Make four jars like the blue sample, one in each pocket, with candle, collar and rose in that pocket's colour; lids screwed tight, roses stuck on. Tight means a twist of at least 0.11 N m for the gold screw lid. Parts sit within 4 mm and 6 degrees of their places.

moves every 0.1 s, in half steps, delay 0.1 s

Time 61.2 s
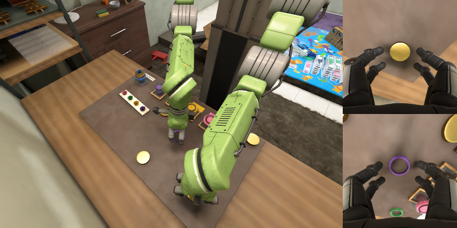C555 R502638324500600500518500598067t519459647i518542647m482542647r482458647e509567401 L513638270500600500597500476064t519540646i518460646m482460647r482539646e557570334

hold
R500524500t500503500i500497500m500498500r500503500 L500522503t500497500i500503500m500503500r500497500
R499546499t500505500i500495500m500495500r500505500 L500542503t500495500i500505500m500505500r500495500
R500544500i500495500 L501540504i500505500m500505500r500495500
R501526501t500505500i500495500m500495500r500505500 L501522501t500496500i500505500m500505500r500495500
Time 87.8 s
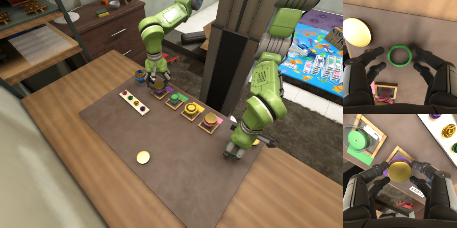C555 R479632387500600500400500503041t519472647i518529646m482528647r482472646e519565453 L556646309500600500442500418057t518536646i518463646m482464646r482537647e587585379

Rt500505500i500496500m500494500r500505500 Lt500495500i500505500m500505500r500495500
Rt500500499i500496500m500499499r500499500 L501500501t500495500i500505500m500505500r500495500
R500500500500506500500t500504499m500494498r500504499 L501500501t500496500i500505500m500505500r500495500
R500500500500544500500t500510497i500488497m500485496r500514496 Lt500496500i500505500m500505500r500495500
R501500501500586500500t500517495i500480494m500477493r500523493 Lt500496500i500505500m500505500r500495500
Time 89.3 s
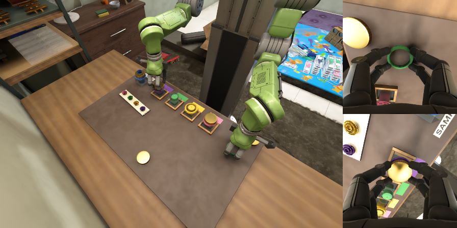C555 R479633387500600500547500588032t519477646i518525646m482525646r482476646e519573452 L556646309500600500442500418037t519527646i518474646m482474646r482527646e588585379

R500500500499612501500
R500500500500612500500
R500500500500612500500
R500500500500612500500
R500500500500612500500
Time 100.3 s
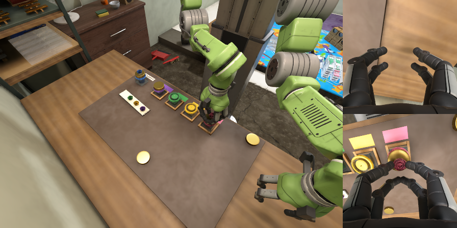C555 R532627334500600500563500423020t519483646i518518646m482507646r482496646e519574409 L565622262500600500589500455051t519534647i518467646m482466647r482533647e579574337

R500498503
Le500472500
L500500500
R500504503
R499512504
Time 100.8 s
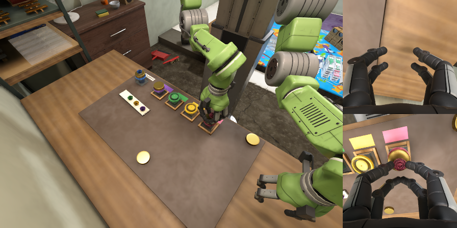C555 R532628334500600500563500423020t519483646i518518646m482507646r482496646e519574409 L565622262500600500589500455051t519534647i518467646m482466647r482533647e579574337

R497514506
R497512503
R499508501
R500504503
hold
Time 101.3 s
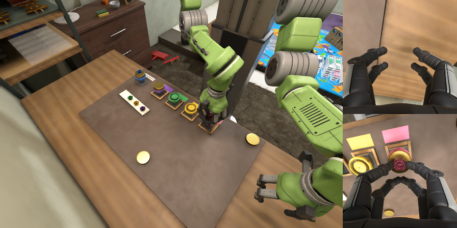C555 R532630334500600500563500423020t519482646i518518646m482507646r482496646e518575410 L565622262500600500589500455051t519534647i518467646m482466647r482533647e579574337

hold
Rt500506498i500492497m500492496r500508496 L500498503t500506500i500494500m500495500r500506500
R500500503t500501500i500500501m500499500r500501500 L496498504i500493500m500494500r500507500
Rt500499500i500501500m500501500r500499500 L473500513t500505500
Rt500499500i500501500m500501500r500499500 L447504523500498500500
Rt500498499i500502499m500502499r500498499 L424506532500496500500r500501500
R497494503499498501500t500498500i500503500m500502500r500498500 L410508541500496500500
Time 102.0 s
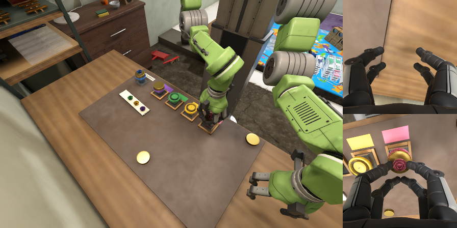C555 R532630334500600500563500423024t519480647i518520646m482509646r482494646e518575410 L558623265500600500590500456064t519540647i518460646m482461647r482540647e576575339

R496470504500494500500t500492500i500509500m500513500r500487500 L401508544500496500500
R489446506500488500500t500487500i500513500m500520500r500477500 L399508544501496501500
R459444513500480500500t500491500i500510500m500517500r500480500 L399506541
R427458523500472500500t500497500i500505500 L400508542499496501500
R406478531500466500500t500502500i500499500 L397508542499496501500
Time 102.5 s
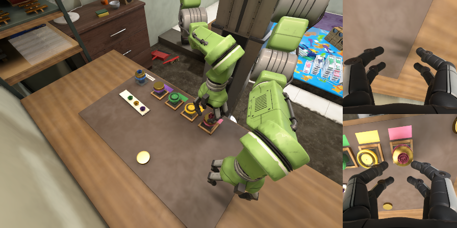C555 R526621336500600500572500430048t519468646i518532646m482527646r482473646e516573412 L532625275501600500591500458064t519540647i518460646m482461647r482540647e567576342

R399494532500466500500t500502500 L397508542
R396508532501466501500 L399508544501498501500
R394514531501466501500 L400508542500496503500
R396518532501466501500 L400508542499496501500
R397522534500466503500 L400508542499496501500
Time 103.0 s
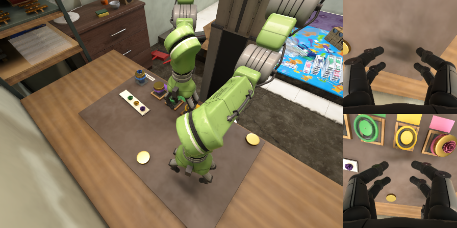C555 R496622344501600500591499459045t519470646i518531646m482529646r482471646e509573419 L502628287501600500592499462064t519540647i518460646m482461647r482540647e555573343

R397524531499466501500 L400508542
R399526532500466500500 L399508541500496503500
R397526531500466503500 L399508541
R401526529500466503500 L403508539500496500500
R415522526500466503500 L416506535500496500500
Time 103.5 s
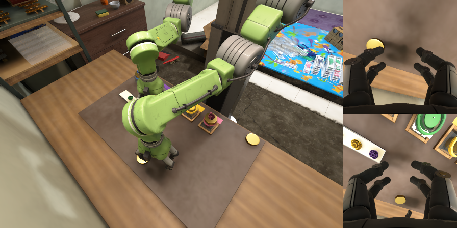C555 R471628351501600500599499485044t519470646i518531646m482529646r482471646e502573422 L478631297501600500593499465064t519540647i518460646m482461647r482540647e538564342

R435518521500468503500 L434504528500496503500
R465508513500480500500 L465502516
hold
hold
R506498500500500503500
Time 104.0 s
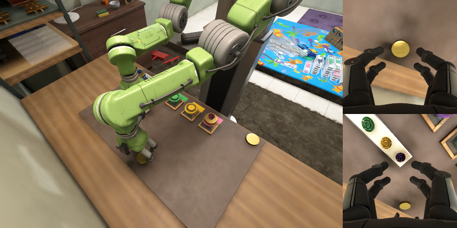C555 R460631355501600500600499504044t519470646i518531646m482529646r482471646e500573421 L466632301500600500594500467064t519540647i518460646m482461647r482540647e531558342

hold
L501500501
R500510500e497504497 L501508501e499508499
R500522500e497518497 L501522501e499522499
R501530501e499530499 L504530501e499530499
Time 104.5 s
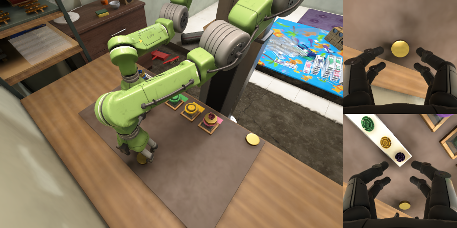C555 R460634355500600500600500504044t519470646i518531646m482529646r482471646e500575421 L466635301500600500594500467064t519540647i518460646m482461647r482540647e531560342

R503524500e499526499 L501522501e499524499
L501510501
hold
hold
L504498501
